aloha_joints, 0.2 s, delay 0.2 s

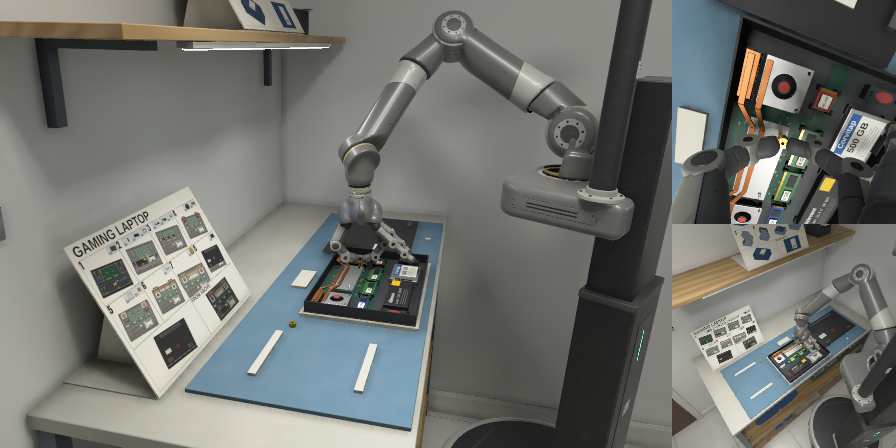R joints -5 54 43 110 -68 51 -157, 443 313 55, -3 -4 -100, -71 -70 5, 7, tips 0 -17 159, 30 125 156, 0 13 161, -30 126 156. Torso joints 872. Base. Camera -390 1315 593, 64 -70 -32, -73 -68 2
[-0.081, 0.942, 0.758, 1.912, -1.195, 0.894, -2.737, 0.05, 0.000, -0.017, 0.159, 0.030, 0.125, 0.156, 0.000, 0.013, 0.161, -0.030, 0.126, 0.156, 0.872, 0.000, 0.000, 0.000]

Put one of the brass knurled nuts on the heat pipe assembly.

[-0.083, 0.947, 0.755, 1.908, -1.195, 0.891, -2.734, 0.00, 0.000, -0.007, 0.152, 0.030, 0.125, 0.156, 0.000, -0.003, 0.151, -0.030, 0.126, 0.156, 0.872, 0.000, 0.000, 0.000]
